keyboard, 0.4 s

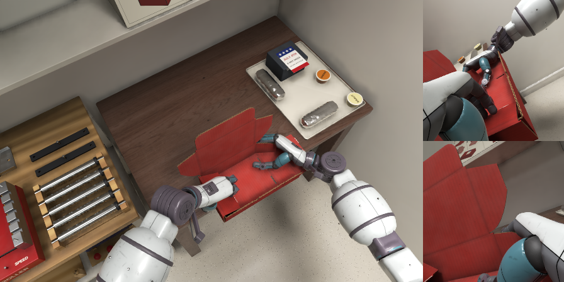R 106 986 445, -89 42 -15, -32 -38 87, 36, tips 31 34 151, 29 92 155, 6 89 154. L -19 948 283, 4 100 9, -78 9 -62, 54, tips 22 -23 152, 29 -96 155, 6 -99 154. Base. Camera 1754, -4 89 46, 100 5 0

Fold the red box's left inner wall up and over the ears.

R> z11 L> a7 f6 w5 i1 e6 j6 x6 thumb 0 -3 0 index 0 3 -1 middle 0 3 -1
